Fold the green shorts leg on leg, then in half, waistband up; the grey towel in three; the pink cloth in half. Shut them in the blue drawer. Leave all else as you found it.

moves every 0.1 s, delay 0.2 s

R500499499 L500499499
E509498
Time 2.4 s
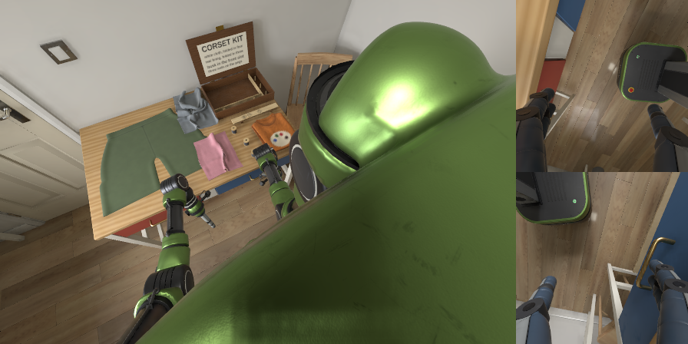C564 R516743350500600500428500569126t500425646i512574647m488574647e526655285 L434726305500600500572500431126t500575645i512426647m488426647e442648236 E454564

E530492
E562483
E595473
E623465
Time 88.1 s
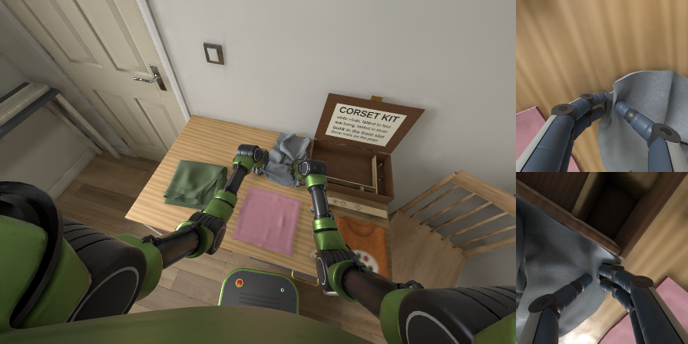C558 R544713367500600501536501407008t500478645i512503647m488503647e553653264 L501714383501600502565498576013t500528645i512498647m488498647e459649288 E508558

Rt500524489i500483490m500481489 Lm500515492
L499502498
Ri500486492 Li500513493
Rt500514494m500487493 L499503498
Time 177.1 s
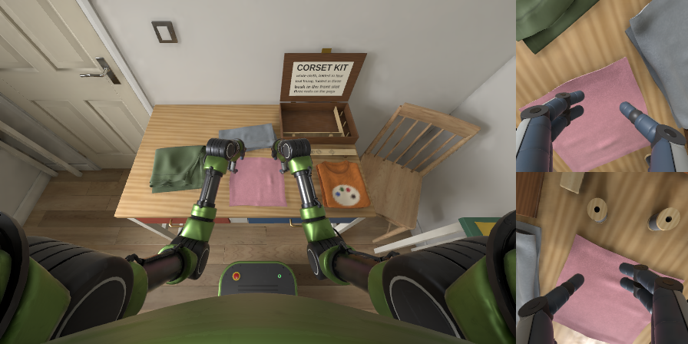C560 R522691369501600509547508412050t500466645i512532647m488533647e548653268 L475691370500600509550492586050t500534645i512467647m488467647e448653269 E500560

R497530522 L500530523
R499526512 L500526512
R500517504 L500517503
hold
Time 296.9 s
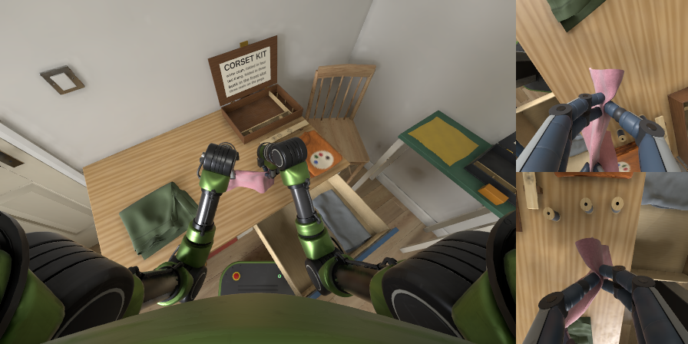C560 R507664343501600509565506424000t500488645i512504646m488504646e547655258 L472664343500600508494492600000t500511645i512496646m488494647e446656253 E500560

hold
hold
R501500499
hold
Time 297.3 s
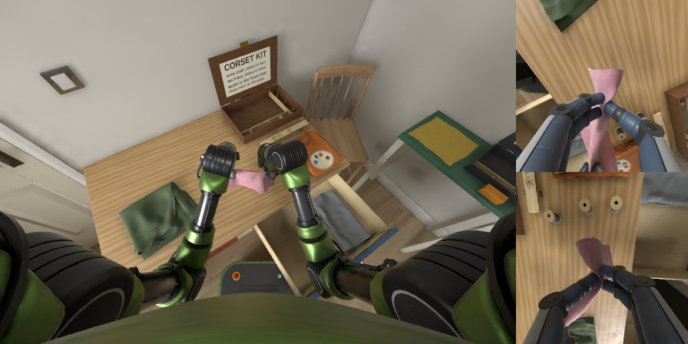C560 R508664343500599510563508423000t500488645i512504646m488504646e547656257 L472664343500599510497490599000t500511645i512496646m488494647e446656252 E500560

hold
hold
hold
hold
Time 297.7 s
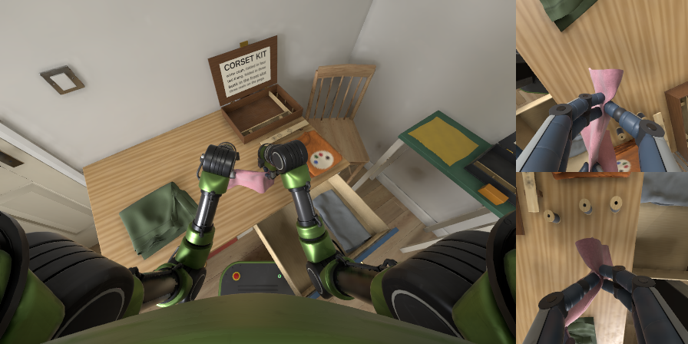C560 R508664343500599510563508423000t500488645i512504646m488504646e548656256 L472664343500599510497490599000t500511645i512496646m488494647e446656252 E500560

hold
hold
hold
hold
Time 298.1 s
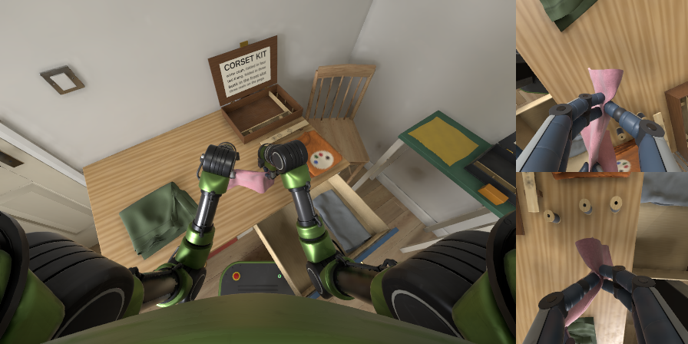C560 R508664343500599510563508423000t500488645i512504646m488504646e548656256 L472664343500599510497490599000t500511645i512496646m488494647e446656252 E500560

hold
hold
B500500499
B500501494
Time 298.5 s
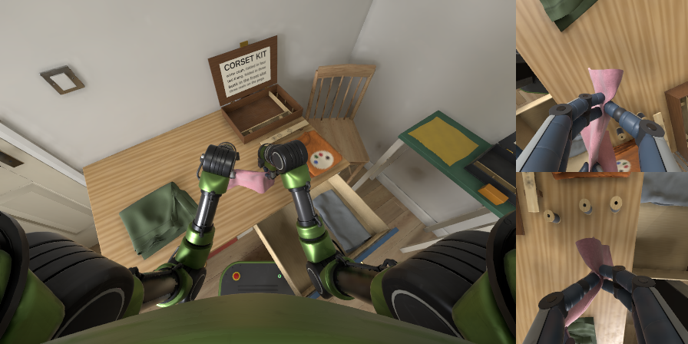C560 R508664343500599510563508423000t500488645i512504646m488504646e548656256 L472664343500599510497490599000t500511645i512496646m488494647e446656252 E500560

B501502486
B502503476
B503505467
B504506458
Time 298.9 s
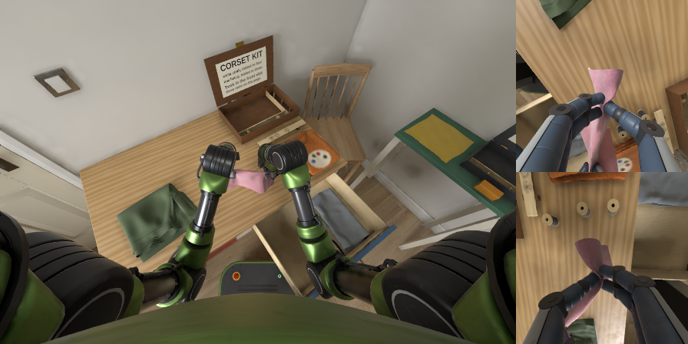C560 R508664343501599510563508423000t500488645i512504646m488504646e547656257 L472664344500599510497490599000t500511645i512496646m488494647e446656252 E500560

B504507449
R500499499 B505508441
L500499499 B505509435
B506510430
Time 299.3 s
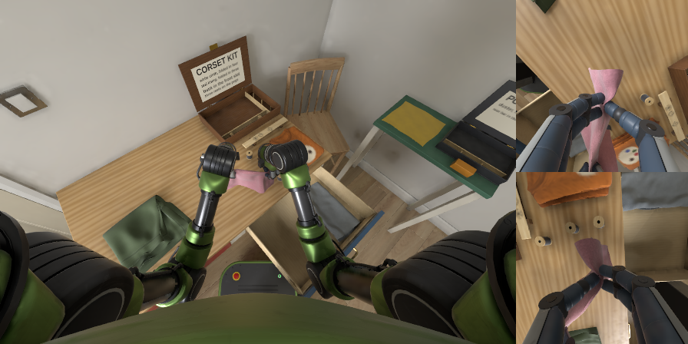C560 R508664343501599510563508423000t500488645i512504646m488504646e547656257 L472664343500599510497490599000t500510645i512496646m488494647e446656251 E500560

B506510425
B507511421
Lt500476487 B507511419
B507511418
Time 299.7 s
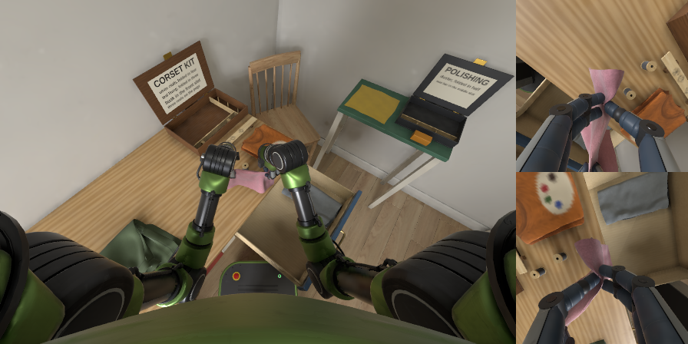C560 R508664343500599510563508423000t500488645i512504646m488504646e547656258 L472664344500599510496490599000t500510645i512496646m488495647e446656251 E500560

B507511419
B507511420
B506510422
B506510426
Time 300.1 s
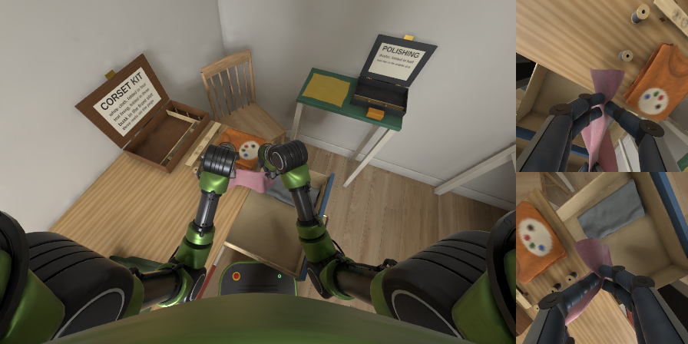C560 R508664343500599510563508423000t500488645i512504646m488504646e547656258 L472664344500599510496490599000t500510645i512496646m488495647e446656251 E500560

B506510431
B505509437
B504508443
B504507451
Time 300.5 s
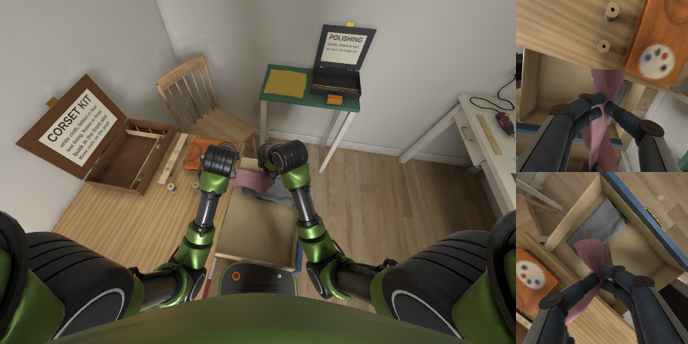C560 R508664343500599510563508423000t500488645i512504646m488504646e547656257 L472664344500599510496490599000t500510645i512496646m488495647e446656251 E500560

B504505460
B503504469
B502503478
B501502487
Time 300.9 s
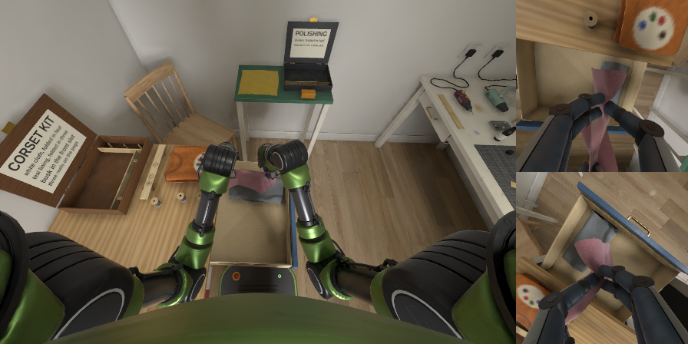C560 R508664343500599510563508423000t500488645i512504646m488504646e548656257 L472664344500599510497490599000t500510645i512495646m488495647e446656252 E500560

hold
hold
hold
hold
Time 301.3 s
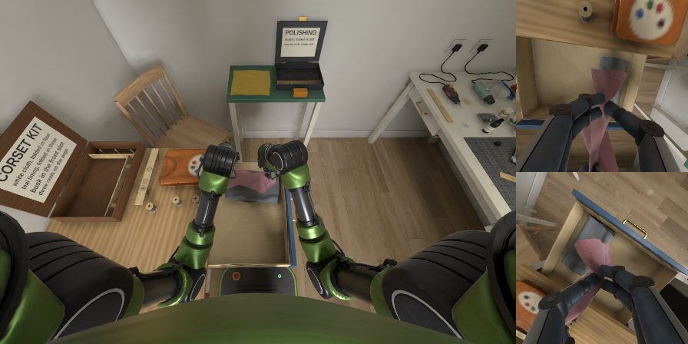C560 R508664343500599510563508423000t500488645i512504646m488504646e548656256 L472664343500599510497490599000t500510645i512495646m488495647e446656252 E500560

hold
hold
L500499499
hold
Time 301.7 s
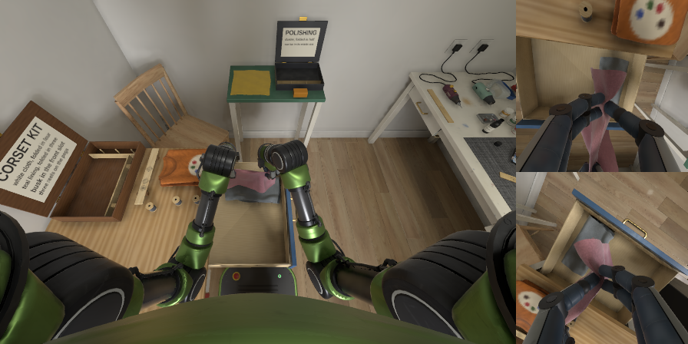C560 R508664343500599510563508423000t500488645i512504646m488504646e547656256 L472664343500599510497490599000t500510645i512495646m488495647e446656252 E500560

hold
hold
hold
R500504497 L500504496
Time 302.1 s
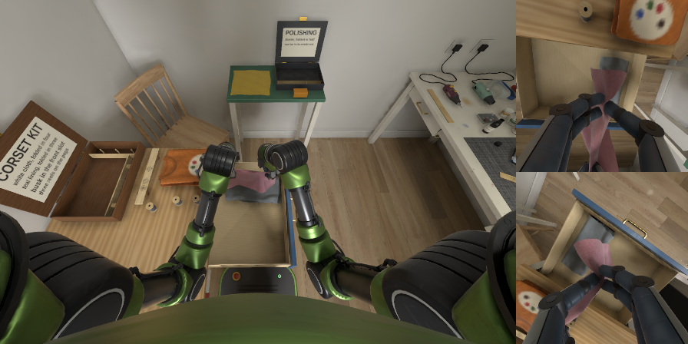C560 R508664343500599510563508423000t500488645i512504646m488504646e548656256 L472664343500599510497490599000t500510645i512495646m488495647e446656252 E500560

R501509494 L500510494
R501517490499499500500 L500518489499499500500
R502523487 L501523487
R502527486499499500500 L501527485499499500500
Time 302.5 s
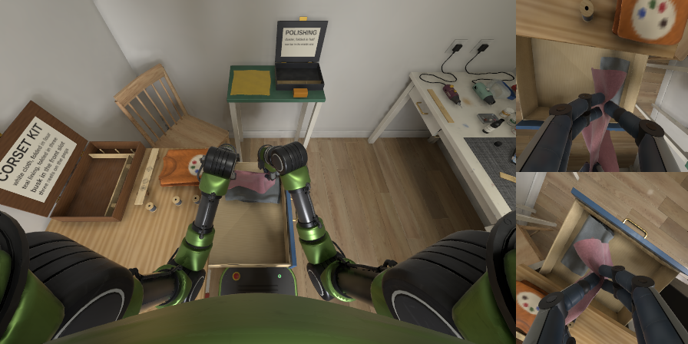C560 R508666342500599510563508423000t500488645i512504646m488504646e548656255 L472666342500599510496490599000t500510645i512495646m488495647e445656251 E500560

R503529486499499500500 L501528485
R502529487 L501529486499499500500
R502530487499500500500 L501529487
R501530488499500500500 L500530488499500500500
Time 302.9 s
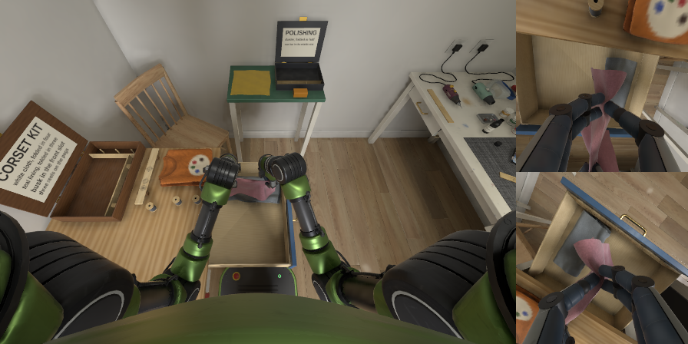C560 R508675338500600509564507424000t500488645i512504646m488504646e551656249 L473675338500600509495491599000t500510645i512495646m488495647e443657245 E500560

R501531488 L500530488499500500500
R501531489499500500500 L500531488
R501531489499500500500 L500531489499500500500
R501531490498500501500 L500531490
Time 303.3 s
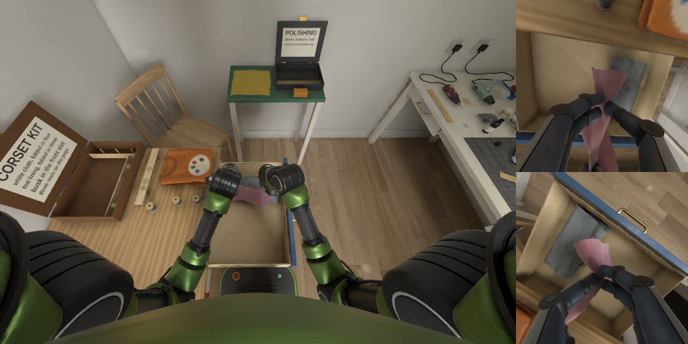C560 R508684335500600508564506424000t500488645i512504646m488504646e554657243 L473684335500600508495492600000t500510645i512495646m488495647e440656238 E500560

R501531490 L500531491499500500500
R501531491499501500500 L500531491499500499500
R501532491499501500500 L499531491
R500532492499501500500 L499531492499500500500
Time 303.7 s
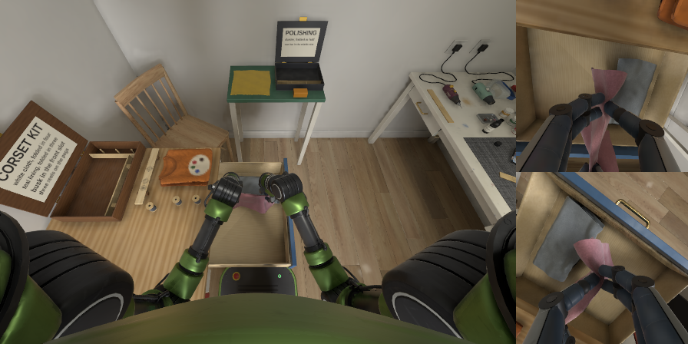C560 R509695331500600506564505423000t500488645i512504646m488504646e556656238 L473695331500600506495494600000t500510645i512495646m488495647e438656234 E500560

R500532492499501500500 L499531492499500500500
R500532493499501500500 L500532493499500500500
R501531494499502500500 L500531493499500500500
R501526495 L500526495499500500500
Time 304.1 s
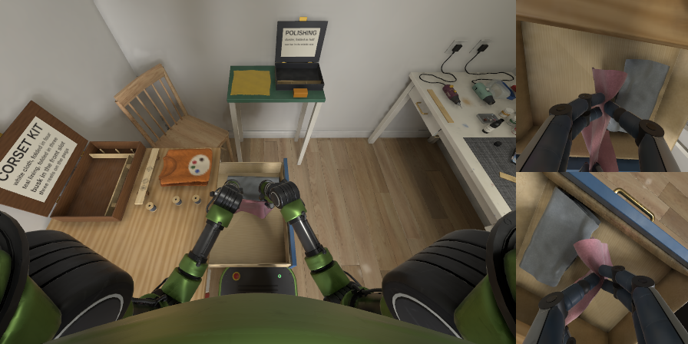C560 R508706329500600504563503423000t500488645i512504646m488504646e557656236 L473706329500600505495495600000t500510645i512495646m488495647e436656232 E500560

R501520495 L500520496
R501512496 L500512497
L500506498
hold
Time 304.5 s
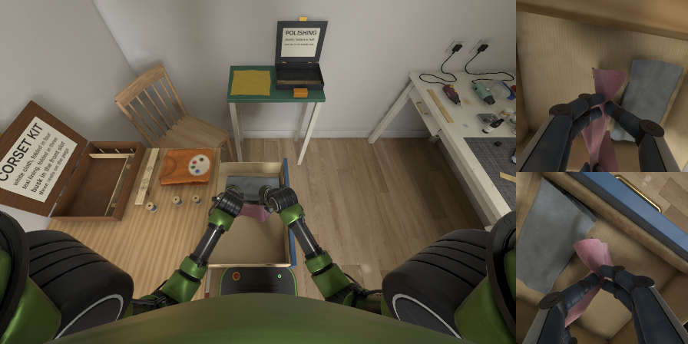C560 R508715328500600504562503422000t500488645i512504646m488504646e558656235 L473715328500600504495496600000t500510645i512495646m488495647e436655231 E500560

R500501499
hold
hold
hold
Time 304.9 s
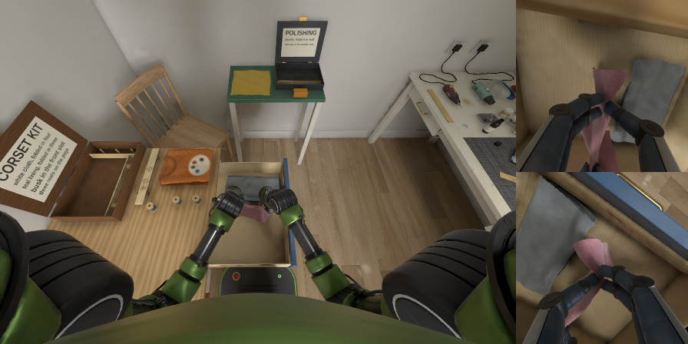C560 R508716328500600504562503422000t500488645i512504646m488504646e558656234 L473716327500600504495496600000t500510645i512495646m488495647e436655231 E500560

hold
R501502499500501500500 L500502499
R500506499 L500506500
R500511500500502500500 L500511501
R500515502 L500514502
R500517503500502500500 L500516503
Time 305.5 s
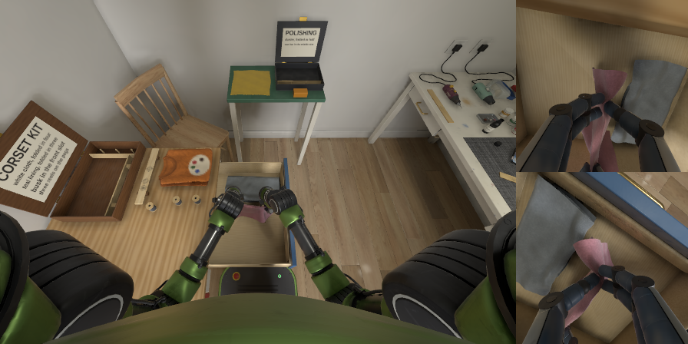C560 R508717328500600504561503421000t500488645i512504646m488504646e558656235 L473717328500600504495496600000t500510645i512495646m488495647e436655231 E500560

R500517504500502500500 L500516504
R500517505500503500500 L500516506
R500516507 L500516507
R500515508500503500500 L500515509
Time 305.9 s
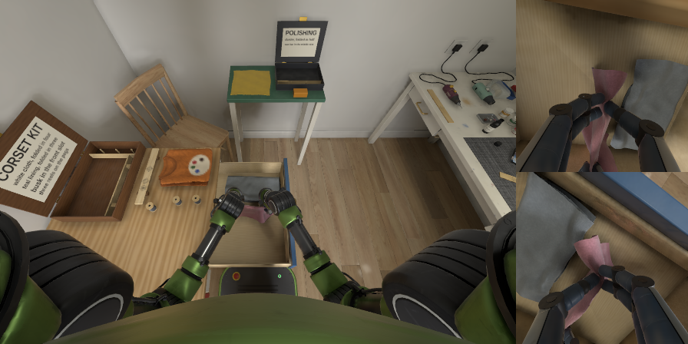C560 R508722329500600503560503420000t500489645i512504646m488504646e557656236 L473722329500600504495496600000t500510645i512495646m488495647e436656232 E500560

R500514510501503500500 L500514510
R500513512501503501500 L500512512501500500500
R501512513502503501500 L500512512
R501511513502503500500 L500510514502500500500
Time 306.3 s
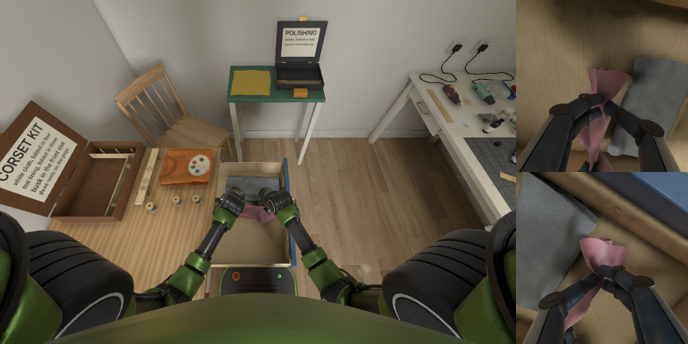C560 R508728332500600504557503418000t500489645i512504646m488504646e556656239 L473728332500600503495497600000t500510645i512495646m488495647e438656235 E500560

R501510514502503500500 L500510514
R500509515502502500500 L500509515502500500500
R500508515502502500500 L500509515502500500500
R500507515502502500500 L499508515503500500500
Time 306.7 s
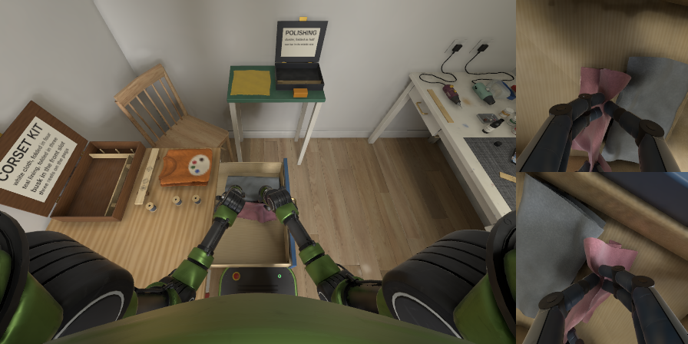C560 R508732337500600505554505416000t500489645i512504646m488504646e554657243 L473732337500600505495495600000t500510645i512495646m488495647e440656239 E500560

R500507515502502500500 L500507515
R500507516503502500500 L500506515503500500500
R500506516503502500500 L500506516503500500500
R501506516504502500500 L500506517503500500500
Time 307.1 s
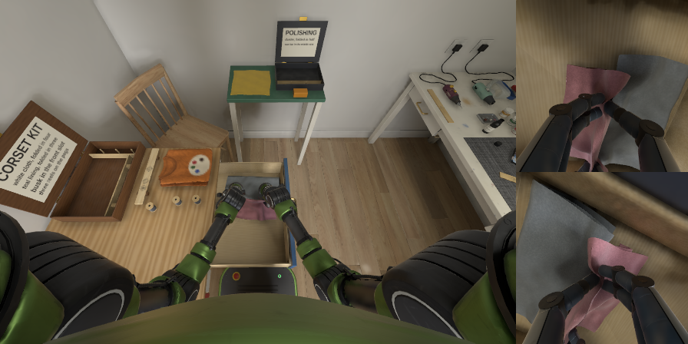C560 R508735342500600507552506415000t500489645i512504646m488504646e552657247 L473735342500600507495493600000t500510645i512495646m488495647e442657243 E500560

R501505517 L499505516503500500500
R501505517504501500500 L499505517504500500500
R500505516504501500500 L499504516504500500500
R500504516504501500500 L500504517504500500500
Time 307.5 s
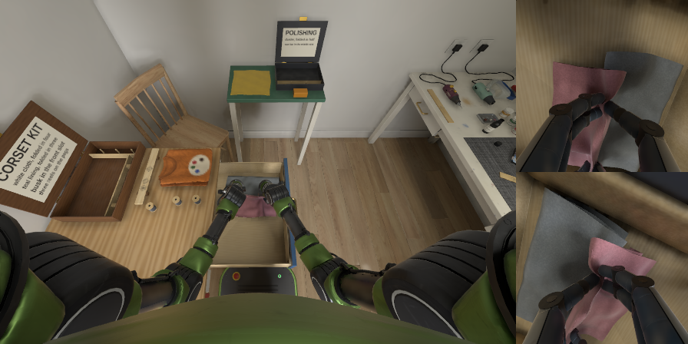C560 R508737348500599511551509414000t500489645i512504646m488504646e550656251 L473737348500599511495489599000t500510645i512495646m488495647e444657248 E500560

R500503516504501500500 L500503517504500500500
R501503517 L500504517504500500500
R501503517503500500500 L500503517
R501503517503500500500 L500503517503500500500
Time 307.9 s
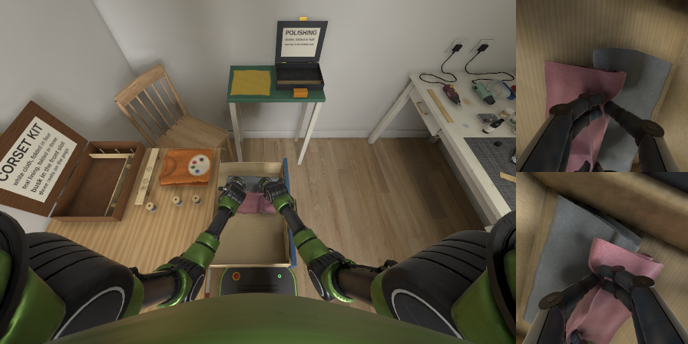C560 R508738354500599515550513414000t500489645i512504646m488504646e548656255 L473738354500599515495485599000t500510645i512495646m488495647e445656252 E500560

R500503517504500500500 L500503517503500500500
R500503517504500500500 L500502517504500500500
R500502517504500500500 L499502516504500500500
R500502517503500500500 L499502517504500500500
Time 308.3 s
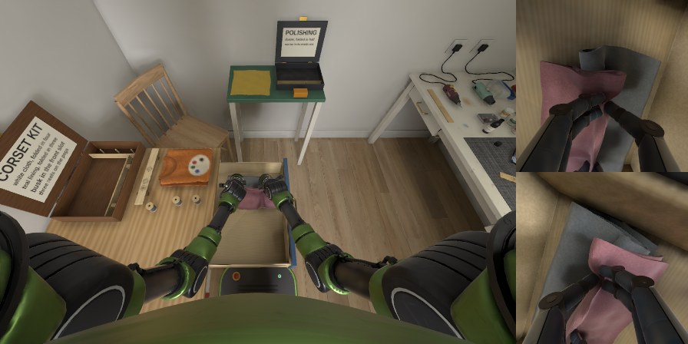C560 R508740360500598519550516415000t500488645i512504646m488504646e547655260 L473740360500598518495482598000t500510645i512495646m488495647e447656257 E500560

R500502517503500500500 L500502517503500500500
R501502518504500500500 L500502518503500500500
R501502517 L500501517503500500500
R501501515503500500500 L499501514503500500500
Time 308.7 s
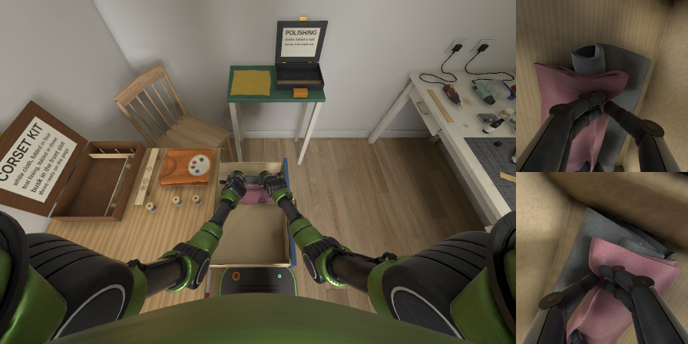C560 R508741366500597522550519415000t500488645i512504646m488504646e545654265 L473741367500597522495478597000t500510645i512496646m488495647e448655261 E500560

R500500511 L500500511503500500500
R500499506502500500500
hold
hold
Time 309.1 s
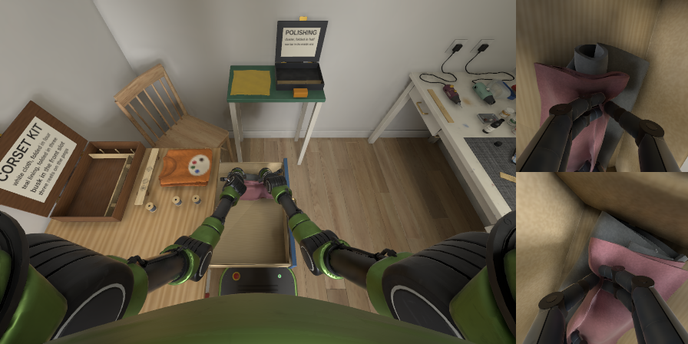C560 R508741371500597525550522416000t500488645i512504646m488504646e544653269 L473741371500597525495475597000t500510645i512496646m488495647e450654266 E500560

hold
R500497497500500500500 L500497497
R500495494499500500500 L500495494499500500500
R500491490498499500500 L500491490498500500500
R500488486497499500500 L500488487497500500500
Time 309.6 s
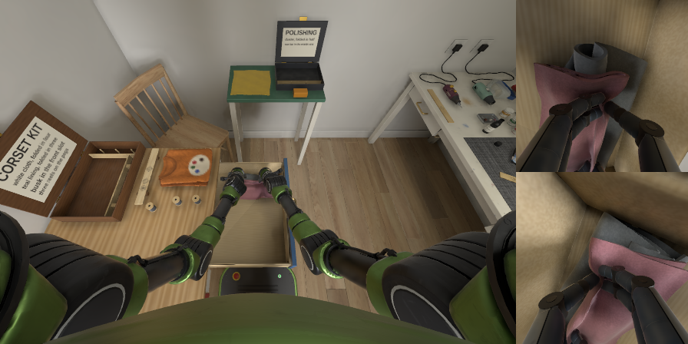C560 R508741372500597526550522416000t500488645i512504646m488504646e544652270 L473741372500597526495474597000t500510645i512496646m488495647e450654266 E500560

R500486485497499500500 L500486486497500501500
R500485484497499500500 L499486485497500501500
R500485485497498500500 L500485485
R500485485 L500486484497500500500
